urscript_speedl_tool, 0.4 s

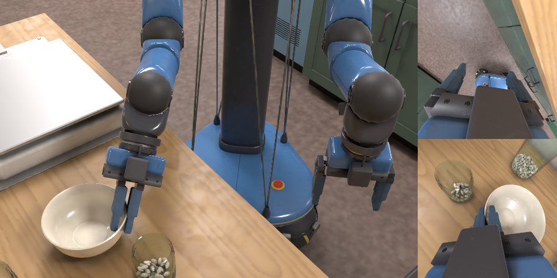R -141 653 505, -20 70 -69, -95 -32 -5, 12. L 246 655 566, 0 100 0, -99 0 13, 94. Camera 1557, 0 67 74, 100 -1 0

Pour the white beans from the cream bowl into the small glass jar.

speedl(in_tool([-0.002, -0.003, 0.002, -0.01, 0.00, -0.01]), a=5) # right
rq_move(255) # right
speedl(in_tool([0.000, 0.000, 0.000, 0.00, 0.00, 0.00]), a=5) # left
rq_move(0) # left
